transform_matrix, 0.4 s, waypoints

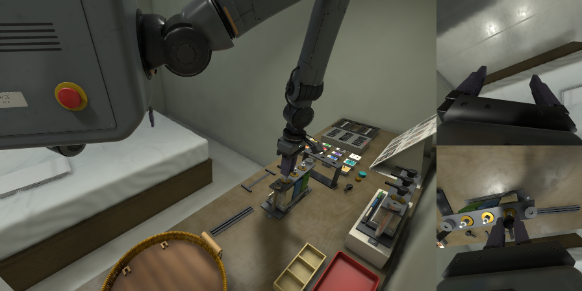R 94 -564 976, 0 -1 -100, -55 83 0, 22. L 505 -1 1004, 0 0 -100, 0 100 0, 94. Base. Camera -453 -250 1423, 85 -11 -51, -13 -99 -1
right matrix: -0.833 -0.554 0.000 0.094 -0.554 0.833 -0.005 -0.564 0.003 -0.004 -1.000 0.976; gripper: 0.022
left matrix: -1.000 0.000 0.000 0.505 0.000 1.000 0.000 -0.001 0.000 0.000 -1.000 1.004; gripper: 0.094
base: 0.000 0.000 0.000

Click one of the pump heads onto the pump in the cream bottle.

right matrix: -0.833 -0.553 0.000 0.094 -0.553 0.833 -0.005 -0.564 0.003 -0.004 -1.000 0.962; gripper: 0.000
left matrix: -1.000 0.000 0.000 0.505 0.000 1.000 0.000 -0.001 0.000 0.000 -1.000 1.003
